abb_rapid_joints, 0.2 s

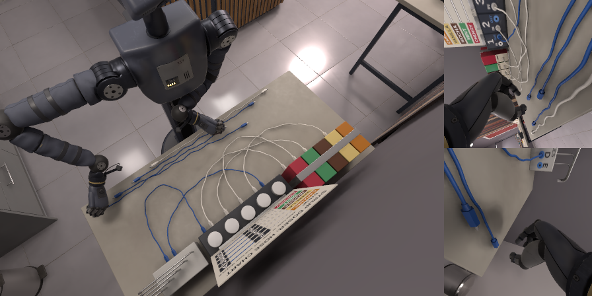R joints 4 97 -68 124 -21 -67 72, 310 -569 930, 6 -80 -59, 99 11 -5, 13, tips 15 27 124, 15 67 126, 6 44 74, -10 40 66, -21 39 60. L joints -17 -2 -60 116 -81 -113 12, 245 110 929, -10 81 -58, -100 -9 4, 13, tips 16 -27 124, 15 -66 125, 7 -44 74, -10 -40 66, -21 -39 60. Torso joints 798. Base. Camera 718 -151 1937, -34 18 -92, 52 85 -2
T_ROB_R: MoveAbsJ [4.4,97.1,-68.0,123.5,-20.8,-67.3,72.0], vmax, fine, tool0;
T_ROB_R: g_MoveTo 12.8;
T_ROB_R: Set_thumb [15.2,27.3,124.1];
T_ROB_R: Set_index [15.3,66.7,125.7];
T_ROB_R: Set_middle [6.3,43.5,73.9];
T_ROB_R: Set_ring [-10.1,40.1,66.0];
T_ROB_R: Set_little [-21.1,39.1,59.6];
T_ROB_L: MoveAbsJ [-16.6,-1.8,-60.0,116.1,-81.1,-113.2,12.3], vmax, fine, tool0;
T_ROB_L: g_MoveTo 12.6;
T_ROB_L: Set_thumb [15.8,-27.4,123.8];
T_ROB_L: Set_index [14.8,-66.4,125.2];
T_ROB_L: Set_middle [6.5,-43.6,74.3];
T_ROB_L: Set_ring [-10.0,-40.5,65.8];
T_ROB_L: Set_little [-21.1,-38.9,59.6];
Set_torso [797.9];
Set_base [0.0,0.0,0.0];

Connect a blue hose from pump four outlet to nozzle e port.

T_ROB_R: MoveAbsJ [4.1,96.0,-68.2,122.4,-21.0,-67.8,72.2], vmax, fine, tool0;
T_ROB_R: g_MoveTo 13.2;
T_ROB_R: Set_thumb [15.0,27.1,124.1];
T_ROB_R: Set_index [15.2,66.3,125.6];
T_ROB_R: Set_middle [6.6,43.2,73.4];
T_ROB_R: Set_ring [-10.4,40.3,66.3];
T_ROB_R: Set_little [-21.6,39.3,59.1];
T_ROB_L: MoveAbsJ [-16.7,-1.7,-59.9,115.2,-80.5,-113.0,13.8], vmax, fine, tool0;
T_ROB_L: g_MoveTo 12.9;
T_ROB_L: Set_thumb [16.1,-27.4,123.8];
T_ROB_L: Set_index [14.6,-66.2,125.2];
T_ROB_L: Set_middle [5.7,-43.7,73.7];
T_ROB_L: Set_ring [-10.1,-40.5,65.9];
T_ROB_L: Set_little [-20.7,-38.9,60.0];
Set_base [0.2,0.0,0.0];
